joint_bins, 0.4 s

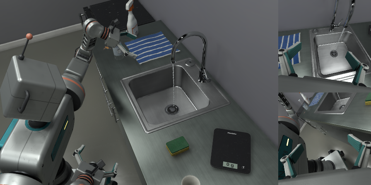R joints 65 45 -25 144 -97 83 5, 349 -62 1068, -3 87 -48, 87 -22 -44, 144. L joints -11 77 83 130 -144 129 -21, 434 574 1170, 78 19 -60, 14 -98 -13, 144. Torso joints 191. Camera 684 -621 1994, -16 70 -69, 99 12 -11

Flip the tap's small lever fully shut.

139 126 132 131 129 132 134 255 145 129 138 127 125 145 116 255 114
